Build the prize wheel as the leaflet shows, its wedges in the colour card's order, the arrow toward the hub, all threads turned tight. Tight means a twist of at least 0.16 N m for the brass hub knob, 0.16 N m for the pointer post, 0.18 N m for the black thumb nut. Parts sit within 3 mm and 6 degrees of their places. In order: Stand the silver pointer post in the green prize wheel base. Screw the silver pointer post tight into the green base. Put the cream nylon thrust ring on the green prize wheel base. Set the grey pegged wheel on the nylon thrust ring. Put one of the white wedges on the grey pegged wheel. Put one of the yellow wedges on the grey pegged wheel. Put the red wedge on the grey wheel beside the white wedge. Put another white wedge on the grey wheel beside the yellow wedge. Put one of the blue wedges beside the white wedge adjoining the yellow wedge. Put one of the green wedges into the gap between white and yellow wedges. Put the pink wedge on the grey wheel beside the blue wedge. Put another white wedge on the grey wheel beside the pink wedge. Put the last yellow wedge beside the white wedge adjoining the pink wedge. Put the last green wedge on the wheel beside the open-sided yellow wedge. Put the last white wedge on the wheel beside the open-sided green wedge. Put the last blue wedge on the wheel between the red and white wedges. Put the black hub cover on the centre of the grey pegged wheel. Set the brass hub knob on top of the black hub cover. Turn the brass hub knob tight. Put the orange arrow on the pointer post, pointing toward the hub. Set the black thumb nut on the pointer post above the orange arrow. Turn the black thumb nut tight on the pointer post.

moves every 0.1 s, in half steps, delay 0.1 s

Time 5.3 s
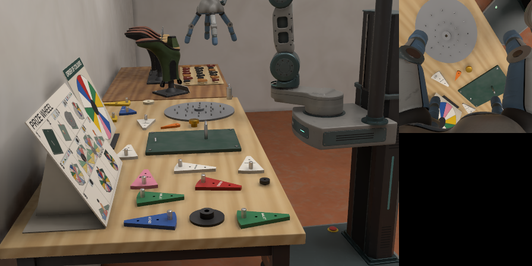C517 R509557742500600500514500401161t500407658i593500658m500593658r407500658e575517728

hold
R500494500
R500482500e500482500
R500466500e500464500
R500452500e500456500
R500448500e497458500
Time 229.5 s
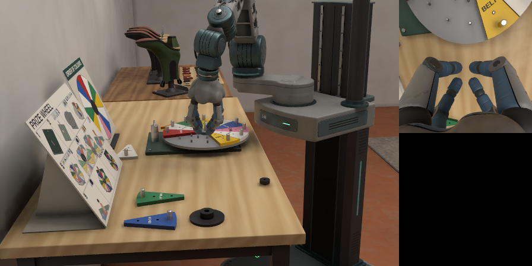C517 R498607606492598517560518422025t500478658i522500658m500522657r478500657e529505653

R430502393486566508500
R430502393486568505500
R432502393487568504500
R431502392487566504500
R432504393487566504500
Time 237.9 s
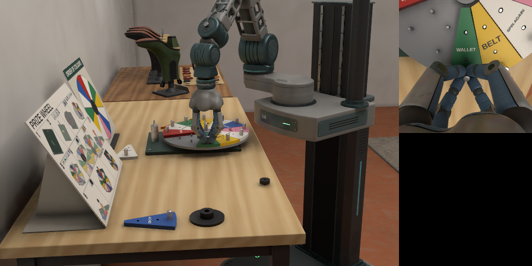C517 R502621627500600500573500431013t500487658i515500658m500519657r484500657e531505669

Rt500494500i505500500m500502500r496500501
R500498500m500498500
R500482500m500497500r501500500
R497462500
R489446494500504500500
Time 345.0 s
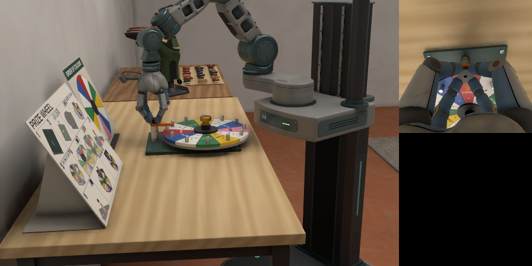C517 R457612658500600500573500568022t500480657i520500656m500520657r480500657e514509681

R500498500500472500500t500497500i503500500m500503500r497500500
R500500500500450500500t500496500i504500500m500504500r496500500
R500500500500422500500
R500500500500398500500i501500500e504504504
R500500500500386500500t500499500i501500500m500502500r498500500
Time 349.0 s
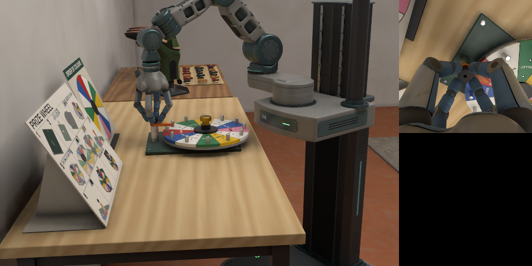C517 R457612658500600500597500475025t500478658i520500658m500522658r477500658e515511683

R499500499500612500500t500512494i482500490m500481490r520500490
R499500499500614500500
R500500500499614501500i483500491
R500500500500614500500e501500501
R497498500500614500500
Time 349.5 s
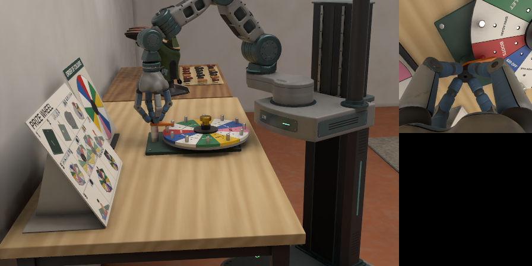C517 R457612658500600500529500404022t500480657i519500657m500520657r479500657e515511682

R497498500500614500500
R499500501500614500500
R499500501500614500500e503502503
R499498501500614500500
R499498501500614500500
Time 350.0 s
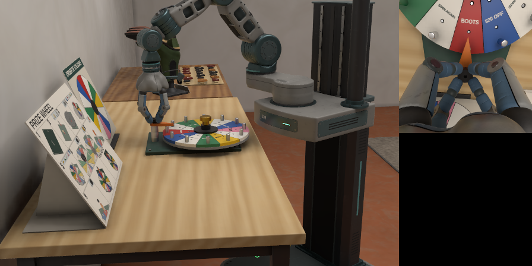C517 R457612657500600500432500427022t500480657i519500657m500520657r479500657e515511682

R499500501500616500500
R499498501500616500500
R500498503500614500500e503498503
R500500503500614500500
R500500503500614500500
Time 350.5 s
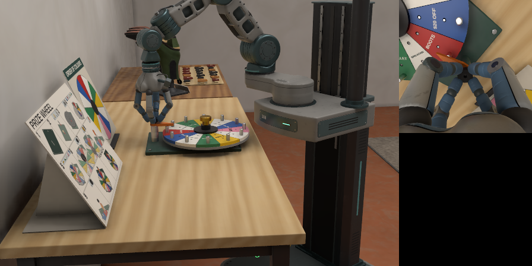C517 R457612657500600500403500523022t500480657i519500657m500520657r479500657e514510682

R500500503500614500500
R500498503500614500500e503500503
R500498503500614500500
R501500501500614500500
R501500501500614500500
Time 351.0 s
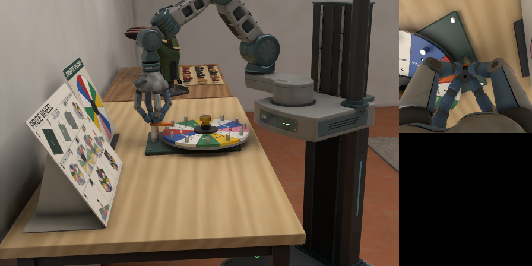C517 R457612657500600500471500596022t500480657i519500657m500520657r479500657e514510682

R501498501500614500500
R501500501500612500500e500500500
R501500501500600500500
R501498501500582500500
R501498501500548500500
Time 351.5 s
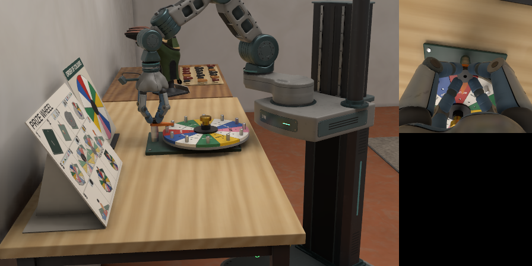C517 R457612658500600500563500578022t500480657i519500657m500520657r479500657e514509681

R500498500500518500500
hold
hold
hold
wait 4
R500498500500498500500t500505498i491500496m499491496r510500496
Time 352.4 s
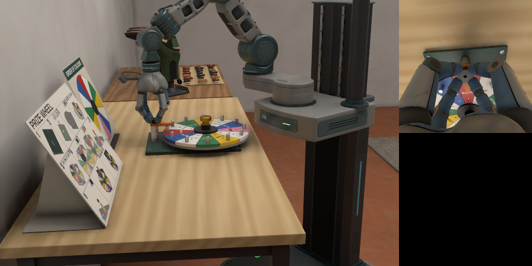C517 R457612658500600500573500568022t500480657i519500657m500520657r479500657e514509681

R500498500500490500500t500499500i499500500m500499500r499500500
R501498499500472500500t500498500i502500500m500502500r498500500
R501498499500450500500t500496500i504500500m500504500r496500500
R500498500500420500500
R500500500500398500500e504506504
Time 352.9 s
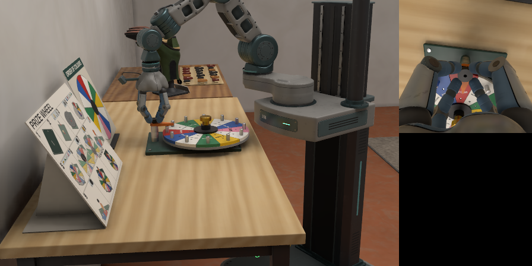C517 R457612658500600500552500585028t500477657i522500657m500523657r476500658e514509681

R500500500500388500500
R501500501500384500500t500499500i503500500m500501500
R500500500500384500500m500501500
R500500500500384500500m500501500
R500500500500384500500t500499501m500501500r499500500e503506503
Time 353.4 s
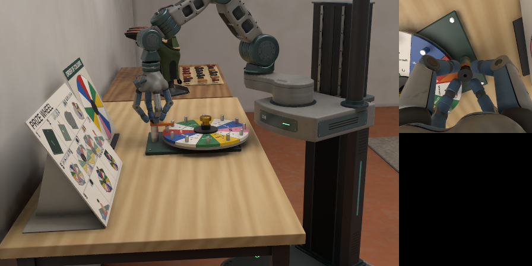C517 R457612658500600500453500588032t500475657i526500657m500525657r474500658e514509682

R500500500500384500500
R501500501500384500500
R500500500500384500500
R500500500500384500500
R500500500500384500500
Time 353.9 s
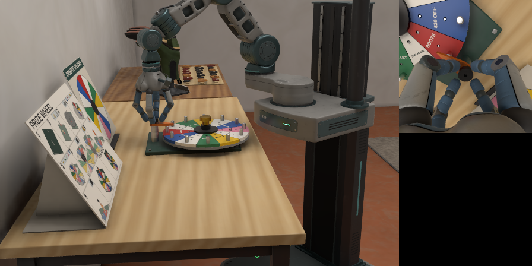C517 R457612658500600500400500501034t500474658i526500657m500526658r473500658e515510682

R500500500500384500500e499508501
R500500500501384501500
R500500500501384501500
R500500497500384500500
R499500499501384499500
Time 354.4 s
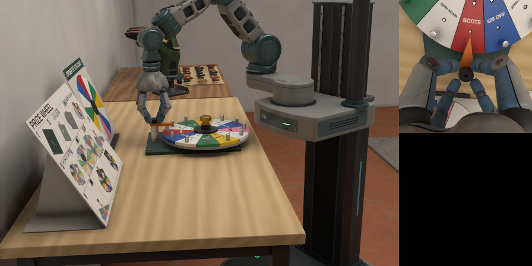C517 R457612658500600500451500413034t500474658i526500657m500526658r473500658e515510682

R500500500500384500500e503506503
R500498500500384500500
R501500501500384500500
R500500500500384500500
R500500500500384500500
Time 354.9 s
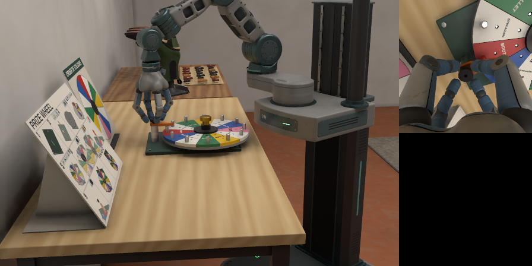C517 R457612658500600500553500415034t500474658i526500657m500526658r473500658e515511683

R500498500501384501500e503508500
R500500500501388501500
R501500501500400500500
R500500500500416500500
R500500500500450500500
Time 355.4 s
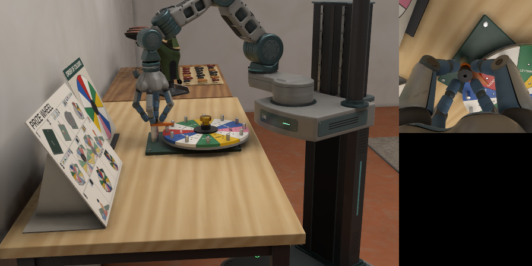C517 R457612658500600500600500497034t500474658i526500657m500526658r473500658e515512683

R500500500500482500500
hold
hold
hold
hold
R500500500500504500500t500506500i495500500m500495500r506500500
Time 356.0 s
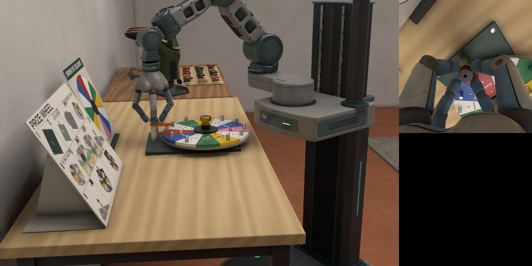C517 R457612658500600500599500512034t500474658i526500657m500526658r473500658e515512683

R500500500500506500500
R500500500500512500500t500506500i495500500m500495500r506500500
R500500500500520500500t500506500i495500500m500495500
R500500500500538500500t500501499i495500500m500499500r501500499
R500500500500558500500t500504498i497500499m500496498r505500498
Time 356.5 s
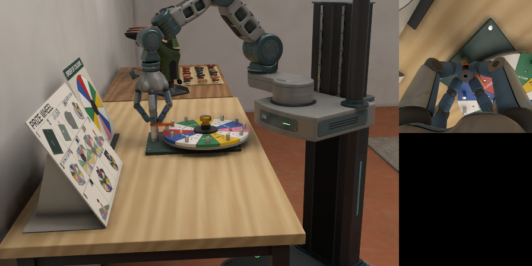C517 R457612658500600500600500499024t500480659i521500658m500522658r478500658e515512683

R501500499500584500500t500508495i491500495m500489494r512500494
R500500500500604500500t500513494i485500491m500482491r519500491e501502501
R500500500500612500500t500514493i482500490m500481490r520500490
R500498500500614500500t500513494
R500498500500614500500
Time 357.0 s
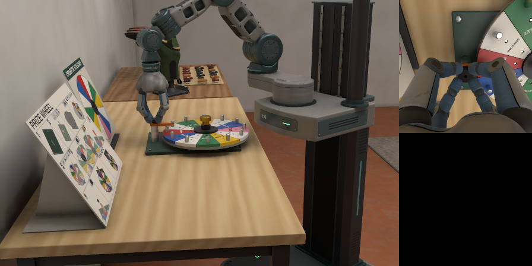C517 R457612658500600500565500424021t500481657i520500657m500521657r479500657e515512683

R500498500500614500500e501502501
R500498500500614500500
R500498500500614500500
R499498499500614500500
R500498500500614500500
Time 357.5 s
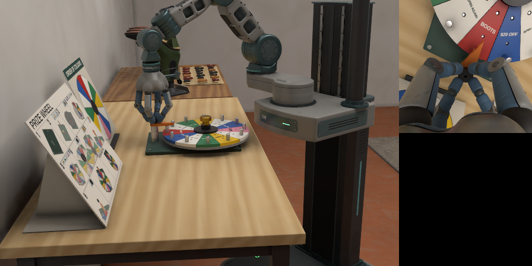C517 R457612658500600500467500406021t500481657i520500657m500521657r479500657e515511682

R499498501500614500500e497502500
R499498501500614500500
R499498501500614500500
R499498501500614500500
R499498501500614500500e503500503
